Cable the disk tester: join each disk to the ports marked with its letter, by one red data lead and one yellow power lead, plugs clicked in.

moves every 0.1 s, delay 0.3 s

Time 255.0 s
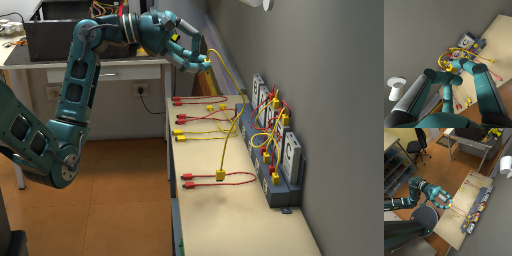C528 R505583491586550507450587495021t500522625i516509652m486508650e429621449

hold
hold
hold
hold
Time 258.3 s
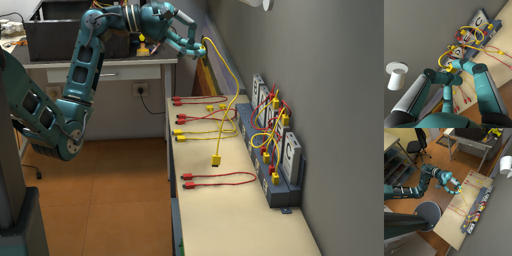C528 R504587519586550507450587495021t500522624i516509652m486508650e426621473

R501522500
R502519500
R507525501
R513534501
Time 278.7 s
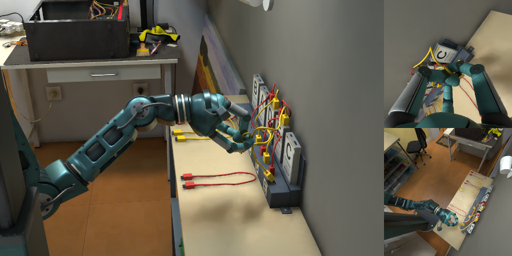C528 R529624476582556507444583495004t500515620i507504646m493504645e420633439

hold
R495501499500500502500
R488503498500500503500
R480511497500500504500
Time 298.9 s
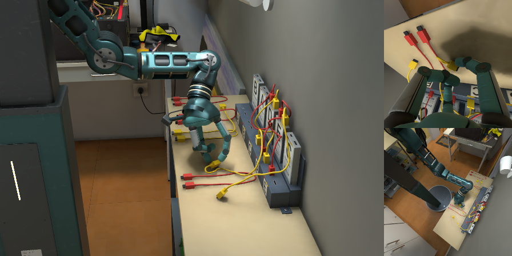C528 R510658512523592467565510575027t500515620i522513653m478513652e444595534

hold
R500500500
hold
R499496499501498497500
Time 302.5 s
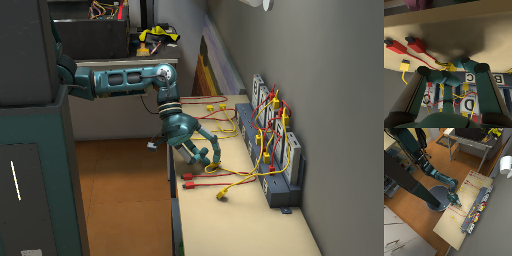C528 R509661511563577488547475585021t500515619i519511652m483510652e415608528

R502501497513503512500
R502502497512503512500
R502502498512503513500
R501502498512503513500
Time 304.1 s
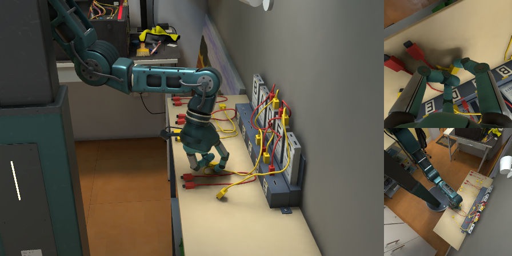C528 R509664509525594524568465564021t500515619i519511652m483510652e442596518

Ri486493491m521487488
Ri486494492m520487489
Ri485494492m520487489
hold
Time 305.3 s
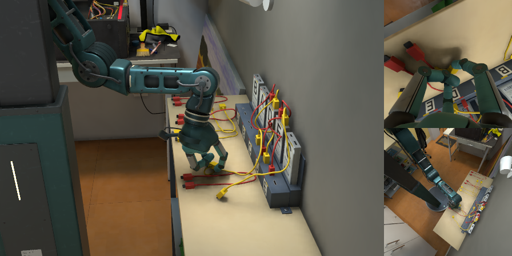C528 R509664509528593524568463564017t500515620i515509651m484509654e440598518

R502492498508512487500
R503492498509513488500
R504493497509513489500
R504493498509513490500
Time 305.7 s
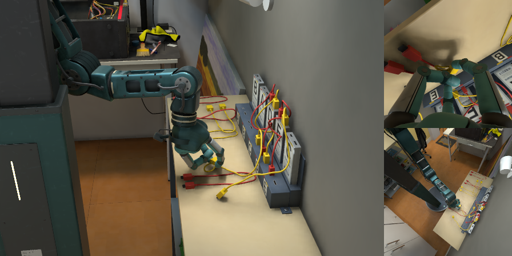C528 R510661509549584524566446552017t500515619i515509651m484509654e429603519

R504493498510513491500
R504493498510513492500
R505493497511513492500
R505493498511513492500
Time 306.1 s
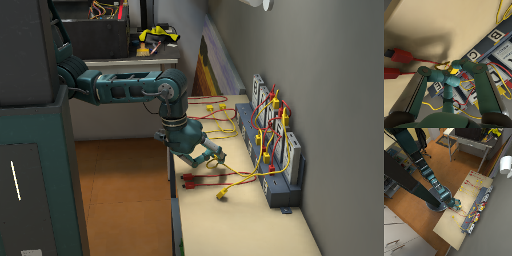C528 R512657508566571523564430531017t500515620i515509651m484509654e422606519

R505493498512513493500
R506493498512513493500
R506493497512513494500
R506492497512512494500
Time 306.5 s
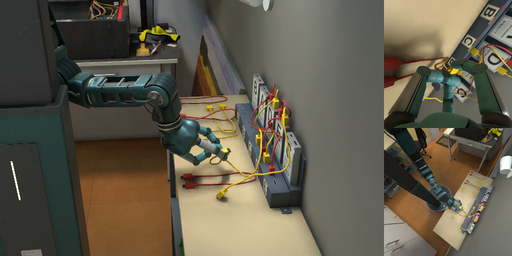C528 R514654507578559519559420508017t500515619i515509651m484509654e417607519

R506492497513512494500
R507493498513512495500
R507493498514512496500
R507492497514512496500
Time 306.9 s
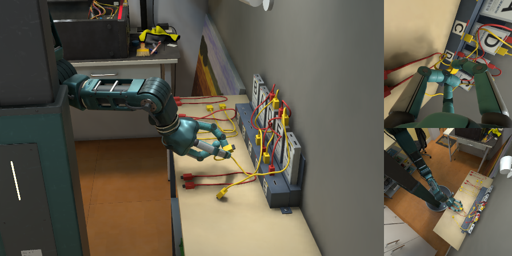C528 R517650505586549513550415483017t500515620i515509651m484509654e415608519

R507492497514512496500
R507492497514512496500
R507492497514511496500
R508492497515511496500
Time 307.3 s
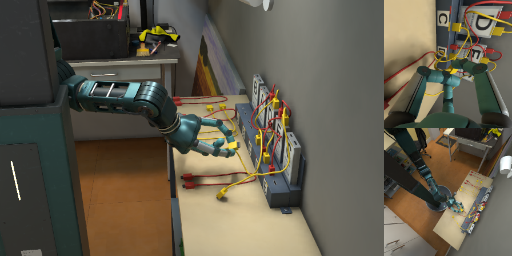C528 R520647504591541506539418458017t500515619i515509651m484509654e414608519

R508492497515511496500
R508492497515511497500
R508491497515510497500
R508491497515510497500
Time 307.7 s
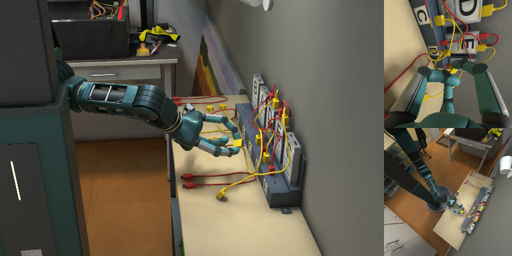C528 R523643502594535498526428436017t500515620i515509651m484509654e414608519

R508491496516510497500
R508491496516509498500
R508491495516509498500
R509491495516509498500
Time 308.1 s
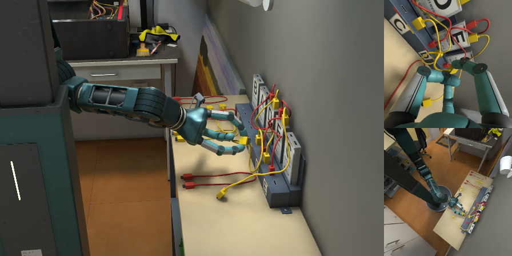C528 R527640501594532490511443418017t500515619i515509651m484509654e414608519

R509491495516509498500
R509490495516509498500
R508491495517509498500
R508491495517508498500
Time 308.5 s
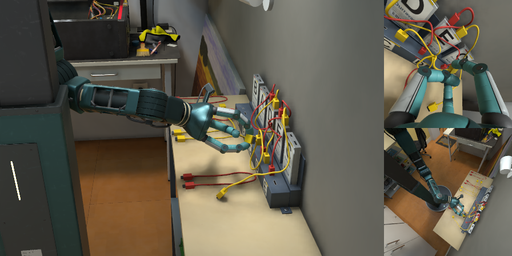C528 R530636499593532485497464407017t500515620i515509651m484509654e416607518

R508491495517507498500
R509491494517507498500
R509491494517508499500
R508491494517507499500
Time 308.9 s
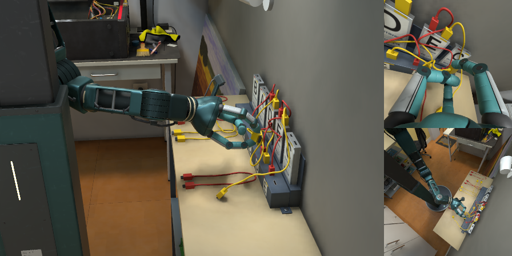C528 R534633497592534481486485402017t500515619i515509651m484509654e418607517

R508491494517507499500
R509491493517507499500
R509491493517506499500
R509491493518506499500
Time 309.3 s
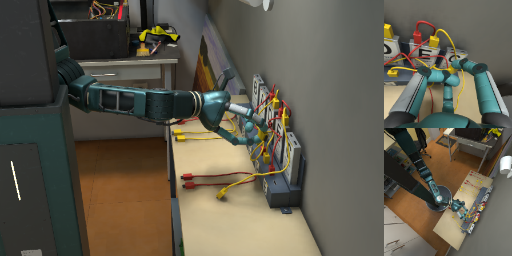C528 R538628494591537480474513404017t500515620i515509651m484509654e421606515

R509492493518506499500
R508493493518506499500
R508492492518505499500
R508492493517505500500
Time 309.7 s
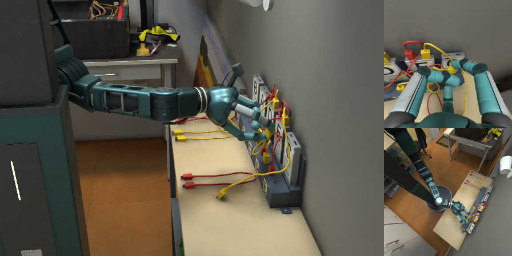C528 R541625491590540482466537414017t500515619i515509651m484509654e424604514

R506495496510503500500
hold
R500500500
R499500500500500500500
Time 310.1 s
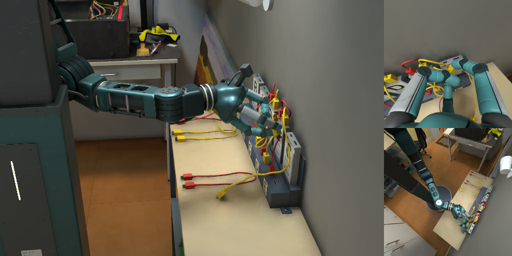C528 R545622488589544486460559430017t500515620i515509651m484509654e427603512

hold
hold
R504497497508502500500
R508495493515504500500
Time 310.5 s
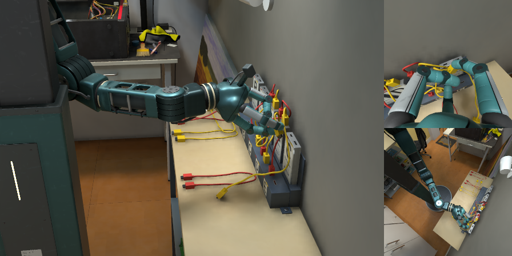C528 R546621488589544486459561432017t500515619i515509651m484509654e428603512

R510494491518505500500
R510495491519505500500
R510495491519504501500
R510496491519504501500
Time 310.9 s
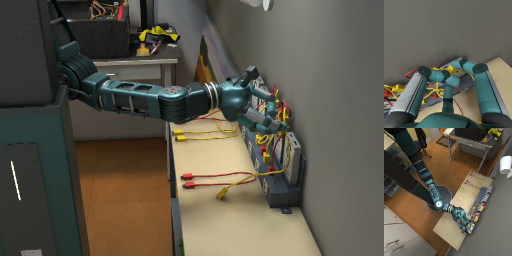C528 R548620486588546489457569442017t500515620i515509651m484509654e429602511

R510499492519504501500
R510501493519504502500
R508503495519504502500
R505503496518504502500
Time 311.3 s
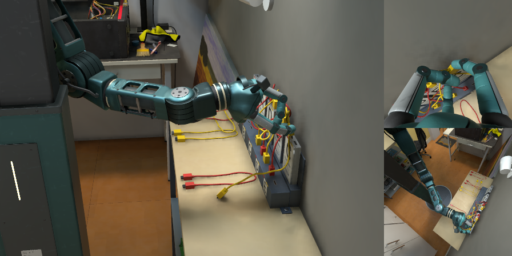C528 R552619482588548498454582467017t500515619i515509651m484509654e434599508

R502503497513503502500
R501502499507502501500
hold
hold
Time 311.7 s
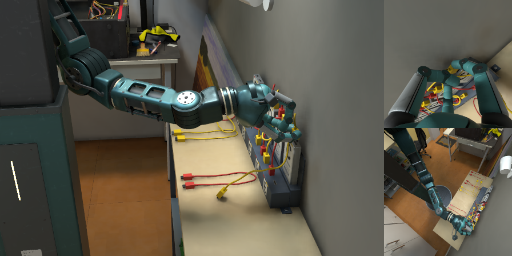C528 R555620480586550506451587492017t500515620i515509651m484509654e438596505

R500500500
hold
R500499500500500501500
R501499500502499504500
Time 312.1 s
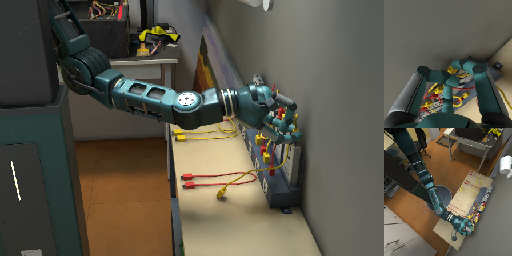C528 R555620480586550507450586496017t500515619i515509651m484509654e438596505

R502499500504498507500
R503499499504499509500
R503499499502499510500
R501500501496500506500
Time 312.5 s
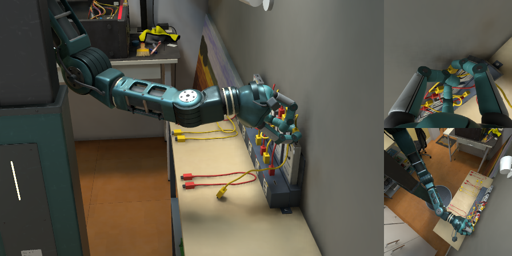C528 R555620480584553509447585497017t500515619i515509651m484509654e439596505

R500501503490500501500
R499503503491500499500
R500504501
R500504501501500500500
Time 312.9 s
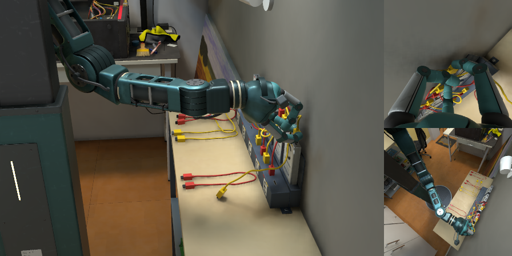C528 R556621480578562509438579495017t500515619i515509651m484509654e441594504

R501502501505500501500
R501502499511500501500
R501504498514500501500
R501505498
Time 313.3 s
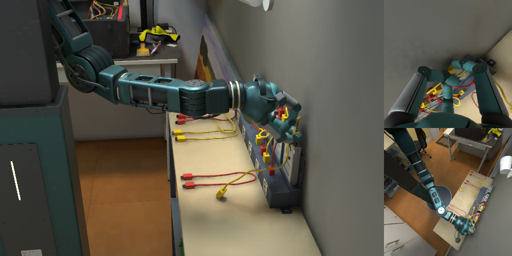C528 R556622481579561506439579492017t500515620i515509651m484509654e440595505

R501506500501500501500
R501508501498500501500
R501510501498500501500
R502511501
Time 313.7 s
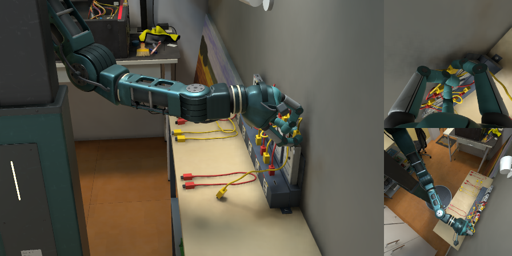C528 R556622480578561514439579502017t500515619i515509651m484509654e442593503

R502513501499500501500
R502513501
hold
R499512501
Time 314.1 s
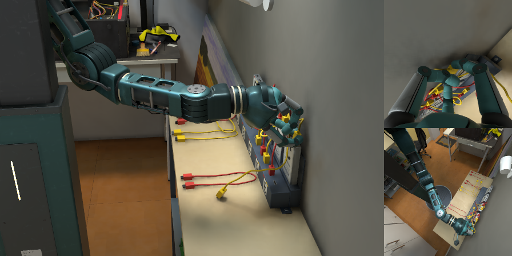C528 R557623480578561513439579500017t500515620i515508650m484509653e443592503

R497513500
hold
hold
R502512501
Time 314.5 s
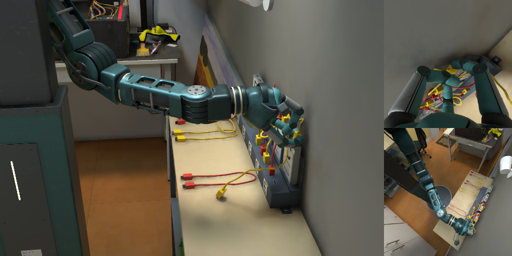C528 R556623480579560513439579500017t500515619i515508650m485509653e443592503

R504510501
R504510501
hold
R503510501
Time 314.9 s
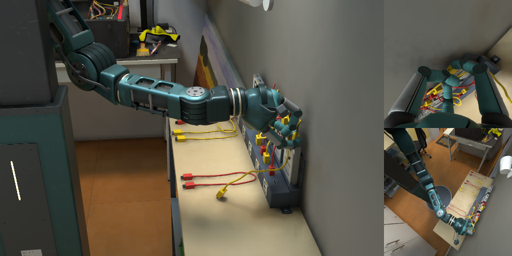C528 R556624480578561513439579500017t500515620i515509650m484509653e443593503

R501510500
R501507500
R501504500
R501502500
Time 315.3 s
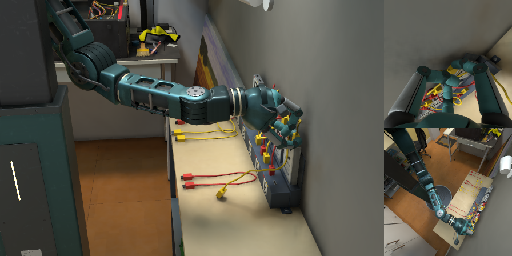C528 R556624480578561513439579500017t500515619i515509650m485509653e443592503

R501500500
hold
hold
Ri502501499m500500499
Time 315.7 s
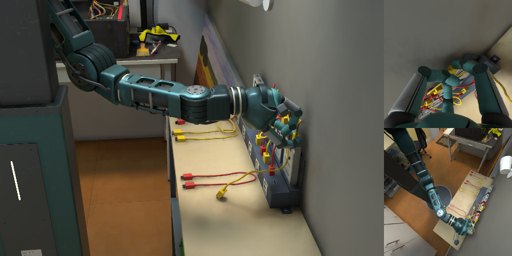C528 R556623480578561513438578500017t500515620i515509650m485509653e442593503

Ri512507499m493504500
Ri511506497m491505500
Ri512507498m490506500
Ri501501501m497502500
Ri496498504m502499500
